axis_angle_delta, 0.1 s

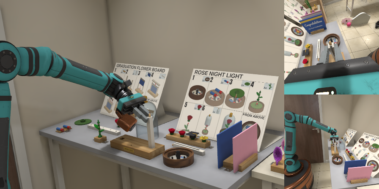R 700 -79 151, 0 -87 -50, -100 0 0, 17. Camera -245 -1061 595, 67 70 -25, 71 -70 -9

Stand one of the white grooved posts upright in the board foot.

position: 0.1 -0.1 -0.3; gripper: 3.6
